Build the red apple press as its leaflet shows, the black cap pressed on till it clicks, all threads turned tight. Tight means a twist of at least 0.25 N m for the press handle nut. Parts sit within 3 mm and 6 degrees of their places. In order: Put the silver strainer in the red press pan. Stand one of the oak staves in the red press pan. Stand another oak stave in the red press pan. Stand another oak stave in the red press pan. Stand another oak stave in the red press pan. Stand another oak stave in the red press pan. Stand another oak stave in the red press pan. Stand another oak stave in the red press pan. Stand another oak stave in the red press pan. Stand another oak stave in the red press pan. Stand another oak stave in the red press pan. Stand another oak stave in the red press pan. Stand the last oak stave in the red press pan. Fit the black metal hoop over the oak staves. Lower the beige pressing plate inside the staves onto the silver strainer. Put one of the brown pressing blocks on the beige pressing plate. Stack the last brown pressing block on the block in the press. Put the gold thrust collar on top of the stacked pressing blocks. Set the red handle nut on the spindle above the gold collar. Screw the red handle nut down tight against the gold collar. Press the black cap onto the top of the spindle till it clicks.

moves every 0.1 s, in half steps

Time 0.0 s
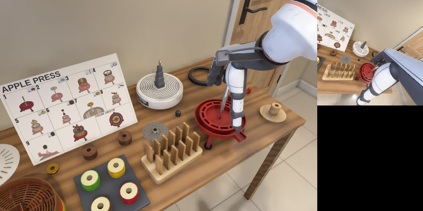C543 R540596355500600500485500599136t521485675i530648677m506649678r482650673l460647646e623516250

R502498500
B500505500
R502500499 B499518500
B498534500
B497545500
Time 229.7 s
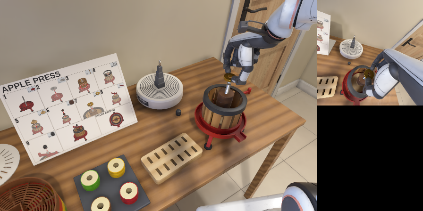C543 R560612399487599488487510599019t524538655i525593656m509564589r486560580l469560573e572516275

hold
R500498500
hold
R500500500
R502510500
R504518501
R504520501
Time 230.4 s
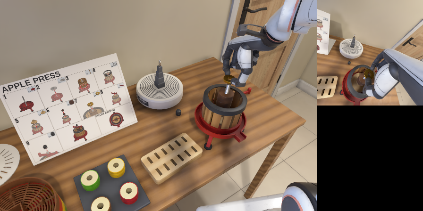C543 R560614399487599488487510599019t524538655i525593656m509564589r486560580l469560573e572516276

R504516501
R502520500
R500526500
R500532500
R500536500
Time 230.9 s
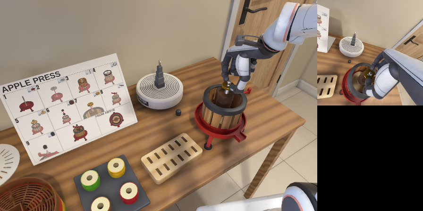C543 R560622400487598488487510599019t524538655i525593656m509564589r486560580l469560573e572516279

R500536500
R500532500
R500518500
Rt501513494i501490497r500501499
hold
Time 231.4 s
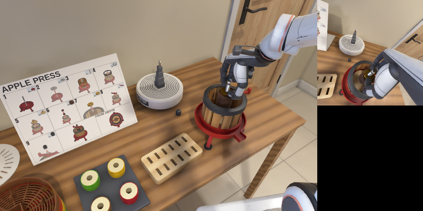C543 R560627400487599488487510599019t524538655i524593656m509564589r486561580l469560573e572516282

hold
Rt501507497i501495498
Rt500501500i500500499r500499500
Rt500499500i500501500
Rt500498500i500502500
Rt500497500i500503500
Rt500497500i500503500
Rt499497500i499505500m500499506r500499505l501497503
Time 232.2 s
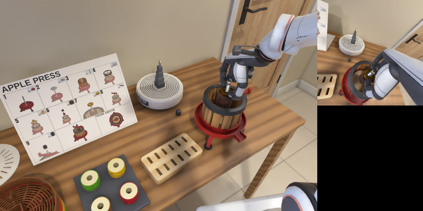C543 R560627400487599488487510599024t524534655i524597656m509563589r486560580l469560573e572516282

Rm500498510l500498504
Rm500498511r500496506l501497508
Rm500500508r500498508l500499505
R502490499m500500506
R502474499r500501505l501500502
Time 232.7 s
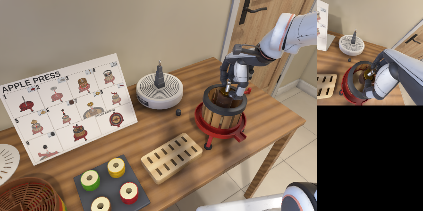C543 R560626400487599488487510599026t523533655i523600656m509561604r486557591l469556580e572516282

R500462498m500500502r500500503l501500502
R500454500r500500502l501500502
R500448500l500500502
R500442500m500500501l500500502
R502454499
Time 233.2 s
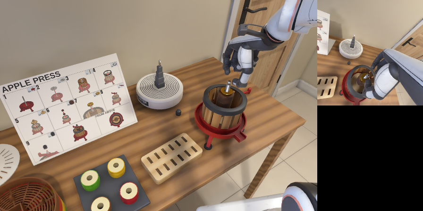C543 R560612400487599489487509599026t523533655i523600656m509562605r486557593l469556584e572516276

R502480499l501499501
R500496500
hold
hold
Rt500500501i499502503
Rt501493510i498512513
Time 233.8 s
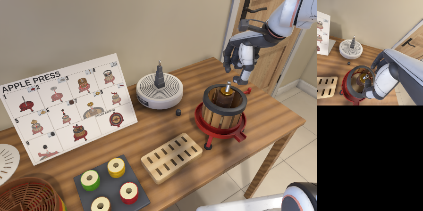C543 R560611400487599488487510599028t523532656i523602658m509562606r486557593l470555584e572516276

Rt500475520i497529521
Rt503462519i499539516
Rt498461508i501531505
Ri501513500
Rt497490498i501506499
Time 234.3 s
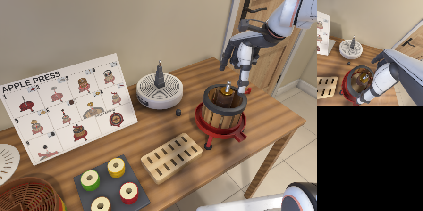C543 R560611400487599488487510599097t522486675i521646677m509562606r486557593l470555584e572516276

hold
hold
hold
R519510523502494499500t500507502i500498501
R539522551503490497500t500513501i500493501
R553536575503488497500t500516501i500489501
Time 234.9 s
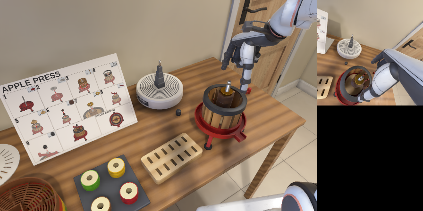C543 R566614407490599489482509598085t522495677i522641678m509562606r486557593l470555584e572516282

R563542586505486495500t499512500i499488500
R567548589507484496500t499511500i499488500
R566550591510484494500t500513500i500488500
R566554591510486494500t500513500i500487500
R565556588510486494500t500511500i500488500
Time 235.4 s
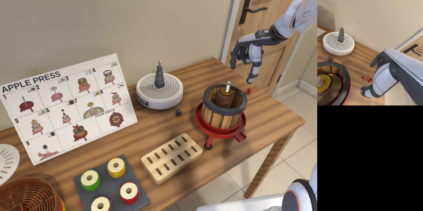C543 R583628432495600492468506595055t521515677i521621678m509562606r486557593l470555584e579520312

R564564584510484494500t500510500i500488500
R561570579511484497500t500509500i500488500
R552578566511486497500t500509500i500488500
R540586553511488497500t500509500i500488500
R520584528509492496500t500509500i500495500
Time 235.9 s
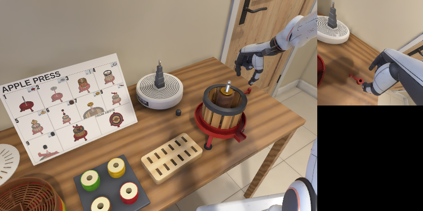C543 R597650451499600498455501589031t521529677i521602678m509561606r486557593l470555584e589534337

R506576508t500503500i500496500
R500554500t500503500
R499536498t500503499i500494499m500500499
R499518498t501502500i500499500m500501500
R499510498t500505499i500495499m500500499
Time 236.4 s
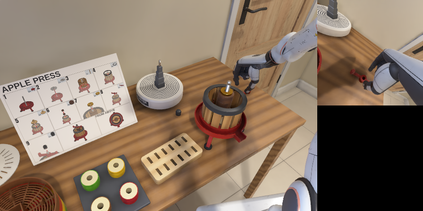C543 R598662451500600500455500589025t521534676i522598678m509562605r486557593l470555584e591539342

Rt501510498i501491498m500500496r500501496l500501497
Rt500499500i500501500m500500501r499500500l500501500
Rl500500501
hold
Rr500500501
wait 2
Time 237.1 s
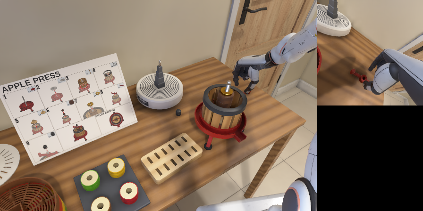C543 R597662451500600500455500589025t521534676i522599678m509562606r486557594l470555585e591539342

hold
hold
R500514498
R501528496
R501534496
R499528498
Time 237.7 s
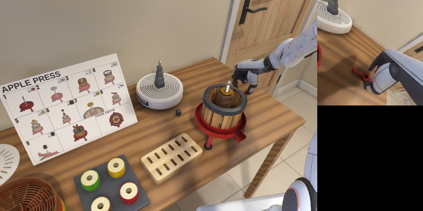C543 R598668451500600500455500589025t521534676i522599678m509562606r486557594l470555585e592541344

R499526498
R500524498
R500514498
hold
hold
hold
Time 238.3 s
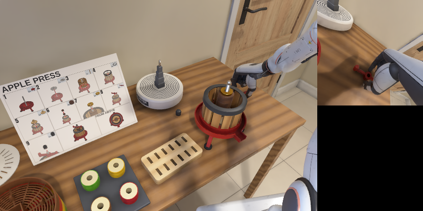C543 R598673451500600500455500589025t521534676i522599678m509562606r486557594l470555585e593544346

Rt500503500i499499500
Rt500505500i499497500
Ri500496500
Rt500504500i500496500
Rt500503500i500496500
Rt500498500i500496500
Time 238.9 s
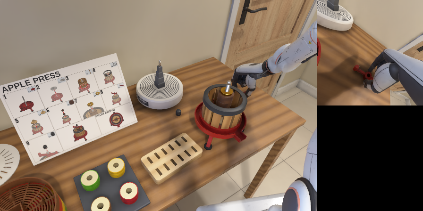C543 R598673451500600500455500589018t521539676i522595678m509562606r486557594l470555585e593544346

Ri500496500
Ri500496500
Ri500496500
Ri500495500
Rt500501500i500499500
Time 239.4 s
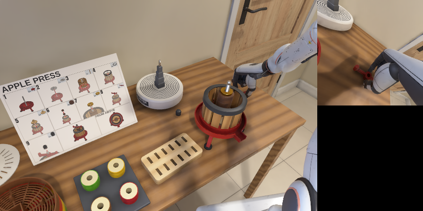C543 R598673451500600500455500589018t521537676i522590678m509562606r486557594l470555585e592544346

Rt501508499i501493498m500500498r500501498l500500499
Rt501517496i502485495m500499495r500500496l501500496
Rt502523494i503479493r500500496
R500496498m500500495r500500496l501501496
R499482498t502523494i504478493m500500495r500500496l501501496
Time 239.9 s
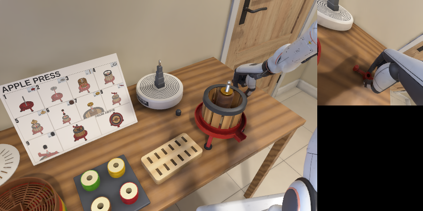C543 R598673451500600500455500589013t521540676i522586677m509561601r486557589l470556581e593544346

R499464498r500501496
R499436498t502526492i504476491m500500496r500501496l501501497
R497414497500498500500i504475490m500500496r500501496l500501497
R477402492500492500500m500500496r500501496l500501497
R454402486500486500500m500500496r500501496l500501497
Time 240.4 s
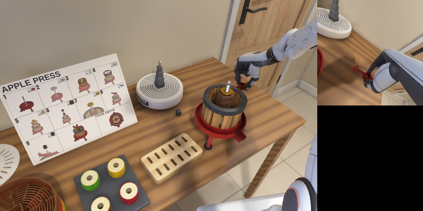C543 R596655450500600501453499588012t521540676i523586678m510562594r486558583l470558575e590536339

R432406475498484500500
R420406464498482501500t503526492m500501497r499502498l500501498
R419406453498482501500
R421410443498482501500m500502498r499502499l500501499
R426414434498482501500
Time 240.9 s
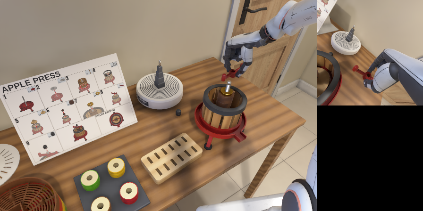C543 R576631440500600501439500580013t521540676i523586678m510563590r486560580l469559572e581525323

R432414425498482501500
R443416416498482501500
R450422409498480501500
R462428402498480501500
R474436399498482501500
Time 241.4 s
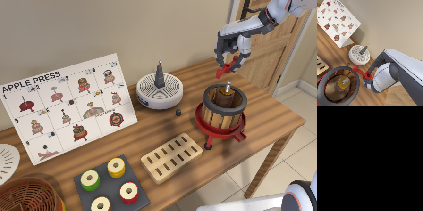C543 R561610417501600501427499568013t521540676i523586678m510564589r485560580l469560572e574517299

R485450403498486501500
R493470420496488501500
R500490451
R501506480496496501500
R502512492496496501500
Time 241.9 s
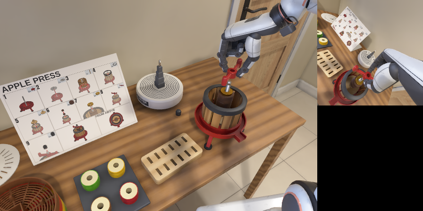C543 R559604400500600501421499561013t521540676i523586678m510564589r485560580l469560572e572516283

R500510498
hold
R500500498
hold
hold
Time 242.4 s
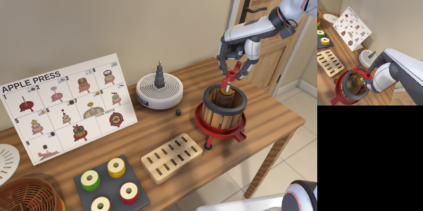C543 R559606399500600500420500561013t521540676i523586678m510564589r485560580l469560572e572516285

R501508502
R503516505t504526492i503476491
R503520503
R502514500
R500514500
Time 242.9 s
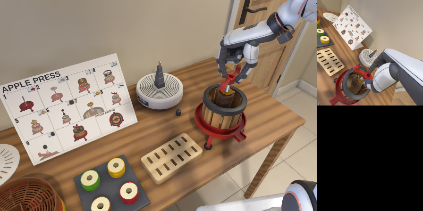C543 R560610400500600500420500561013t522540676i522586677m510564589r485560580l469560572e573516287

R500516498
R500520498
R500518498
R500518500
R500516498
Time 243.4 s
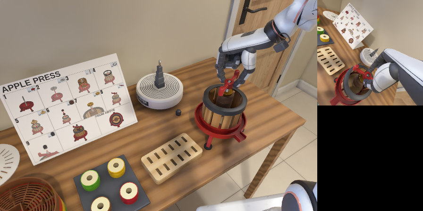C543 R560615400500600500420500561013t522540676i522586677m510564589r485560580l469560572e573516289

R500510498
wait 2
R500500498t501513497i502488496
Rt500499500i500499500
Ri500501500
Rt500498500i500501500
Rt500499500i500501500
Rt501498500i500502500
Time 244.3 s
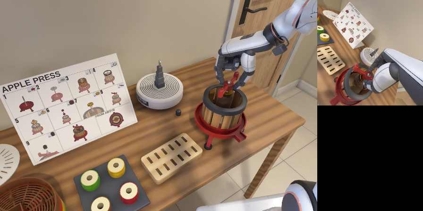C543 R559617400500600500420500561017t522538676i522589678m510564589r485560580l469560572e573516289

Rt500492500i500511500m500499506r500500504l501498504
Rt500487500i500516500r500498505l500498504
Rt499484500i500513500m499498511r501496506l501497508
Rt499485500i499518500m499500509r500499506
Rt499485500i499519500m499500508r500499505
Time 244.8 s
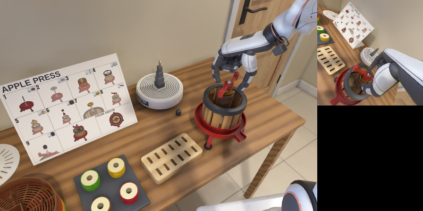C543 R560617400500600500420500561043t521520676i522608678m509562600r486557587l469556580e573516289

Rt500485500i500521500m500500505l501500502
Rt501486500i501518500r500500503l500500502
Rt500484500i500517500r500500503l500500503
Rt501487501i500516499r500500503
Rt501490500i500513498r500500503l501500502
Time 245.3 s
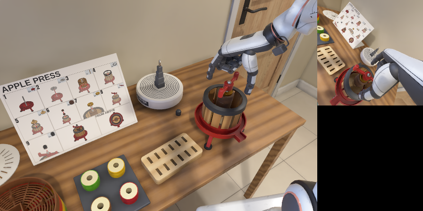C543 R560617400500600500420500561084t521496677i521640678m509562605r486557592l469556584e573516289

Rt500492499i500508498
Rt499491498r500500501
R502498499499500498500
R506496493492500490500
R511492488486500482500
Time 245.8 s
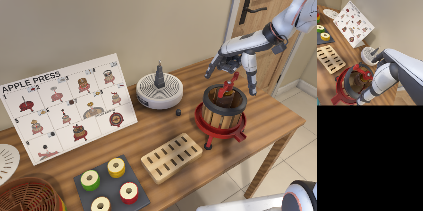C543 R560616400503600497420504561099t521484675i521648676m509562605r486557594l470556585e573516289

R519490488483500479500
R532490494486502480500
R549494504493502488500
R563498505
R578500495
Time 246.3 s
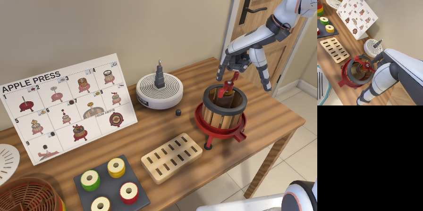C543 R572615399516598488423520560100t521484675i521648676m509562605r486557594l470556585e574516293

R581500473
R563500446
R537502425
R498500417i500497501
R463500425i501496501
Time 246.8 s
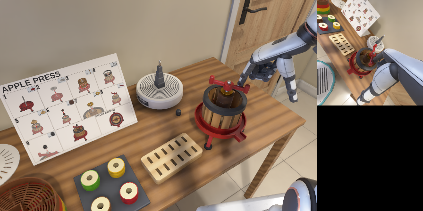C543 R584615384515598489423519561100t521484675i520649675m509562605r486557594l470556585e571516281

R432502450i501496502
R418502484i501499501
R420500523i501501500
R439500555i501502499
R471500577
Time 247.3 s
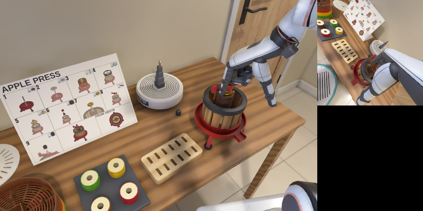C543 R566615383517598487423522560096t521484675i522642678m509562605r486557594l470556585e571516277

R508500582i500507497
R546498571i499510497
R571498544i499511496
R583500506i499509496
R578500470502500500500i499506497
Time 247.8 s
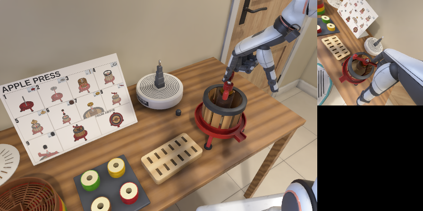C543 R578615397516598487422520560099t521484675i522648676m509562605r486557594l470556585e574516293

R557500438
R522502419
R483502418
R451500430
R425500461
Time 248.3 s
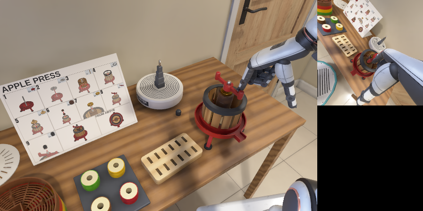C543 R580616379516598489423519560099t521484675i521647676m509562605r486557594l470556585e570516276

R417500496
R425500535
R451500564i501508497
R484500581
R521500581i500508497
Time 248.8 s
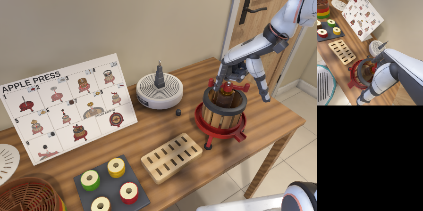C543 R565616389517598487423522559099t521484675i523648676m509562605r486557594l470556585e572516284

R557500562i499507497
R576500535
R570498507
R552500488i499503499
R528498488i499502499
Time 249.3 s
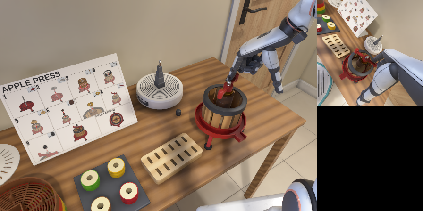C543 R580616397515598487422520560102t521484675i522652675m509562605r486557594l470556585e575516294

hold
Ri500497501
Ri500496502
hold
R500500498i500496501
